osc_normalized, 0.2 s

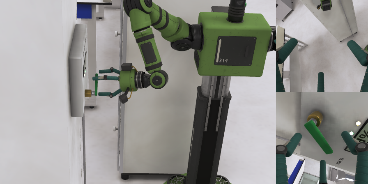R 306 -547 1171, -19 -97 -18, 71 -26 66, 86. L 404 67 1379, 6 -86 -51, -99 3 -17, 102. Camera 1785 -480 2052, -85 5 -53, 3 100 4

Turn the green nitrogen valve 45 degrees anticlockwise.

[0.036, 0.175, 0.034, 0.000, 0.000, 0.000, -1.00, 0.000, 0.000, 0.000, 0.000, 0.000, 0.000, -1.00]
